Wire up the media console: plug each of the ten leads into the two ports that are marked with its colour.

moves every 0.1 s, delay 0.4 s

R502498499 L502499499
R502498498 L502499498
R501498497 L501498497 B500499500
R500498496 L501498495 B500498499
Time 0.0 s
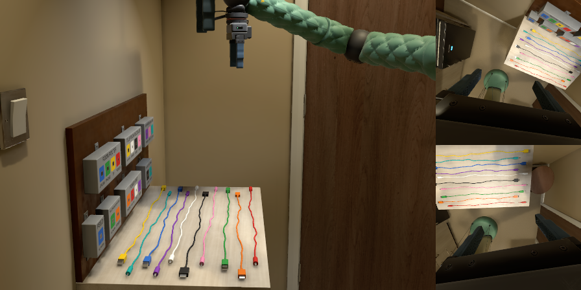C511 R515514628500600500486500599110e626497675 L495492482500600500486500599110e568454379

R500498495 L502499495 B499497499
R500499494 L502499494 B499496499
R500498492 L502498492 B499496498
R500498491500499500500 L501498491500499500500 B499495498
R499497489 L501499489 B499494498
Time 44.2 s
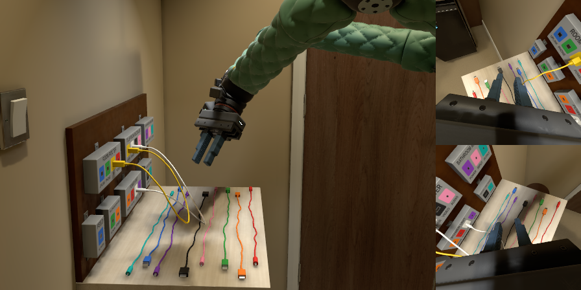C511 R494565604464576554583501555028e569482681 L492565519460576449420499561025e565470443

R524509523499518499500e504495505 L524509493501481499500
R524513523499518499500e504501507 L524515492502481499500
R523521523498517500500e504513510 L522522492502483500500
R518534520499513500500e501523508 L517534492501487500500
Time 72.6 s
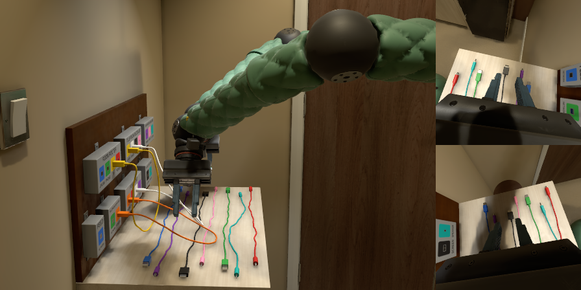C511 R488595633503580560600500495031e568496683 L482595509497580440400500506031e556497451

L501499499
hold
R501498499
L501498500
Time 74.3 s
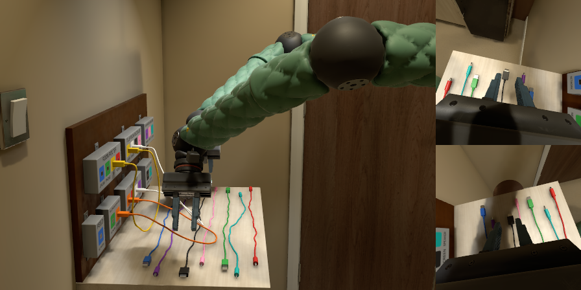C511 R489600638503580560600500495031e569498686 L482600505496580440400500506031e557500449

R502530508 L501530492
R502526503 L501526496
R501520500 L501521498
R502515499 L501514500
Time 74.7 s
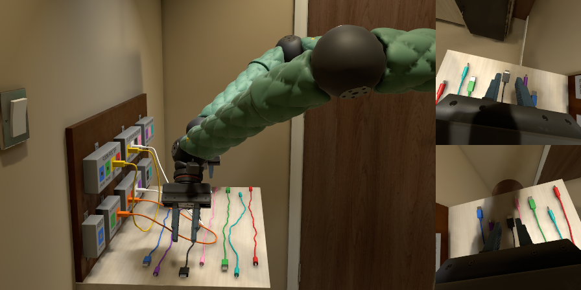C511 R489609643504580560600500494031e569504687 L482609501497580440400500505031e557506448

R501509500 L502509500e496512512
L501503500e497507510
R501499500
hold
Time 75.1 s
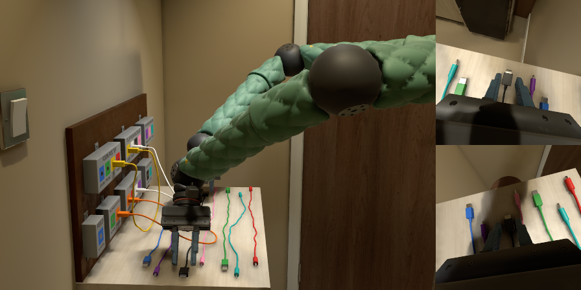C511 R489620644504580560600500494031e568510685 L481620499497580440400500505031e557512449

R501499500500501500470 L501499499500500500469
hold
hold
hold
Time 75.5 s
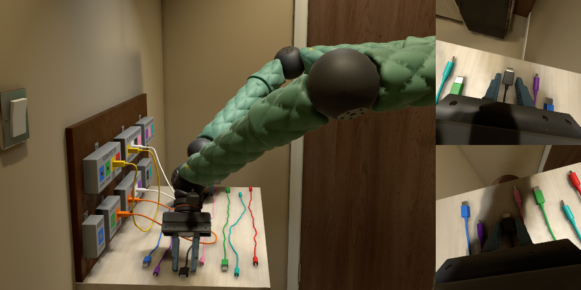C511 R489622644504580560600500494031e568511685 L482622499497580440400500505031e556512450

hold
hold
hold
hold
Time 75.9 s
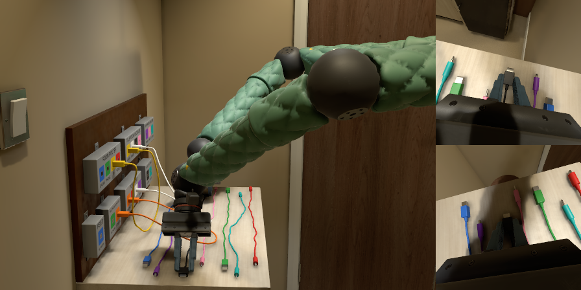C511 R489622644504580560600500493020e568511685 L482622499497580440400500505020e556512450

R501492499 L501492500
R501483499e496495493 L501483500
R501468498500499500500 L501468501
R502456497 L502458502
R504452497 L504453503
R505451497500499500500 L506452503500501500500e501477500
R515455497500497500500 L516455501500503500500
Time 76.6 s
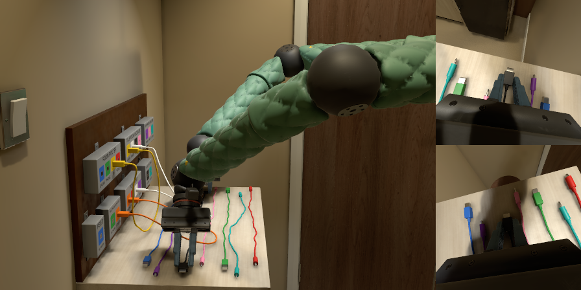C511 R489615644504580560600500494020e569506686 L481615499497580440400500505020e557508448

R529463496501495500500e509480511 L529463501500505500500
R542474495501493500500e512482515 L542474500499507500500
R550485493500491499500 L550484500499509500500
R549491494500487499500 L550490507500513499500
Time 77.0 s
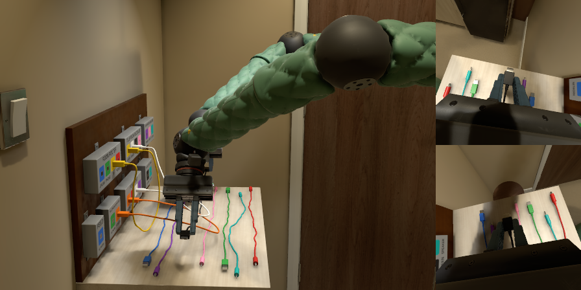C511 R491598642502580560600500496020e571498690 L483598501496580440400500507020e558499445

R540491494500484500500 L542488518500516499500e504493494
R522491494500482500500 L524488530500518499500e495491512
R504492495500481499500 L507487540500519499500e489490524
R490492496500481499500 L493486546500519500500
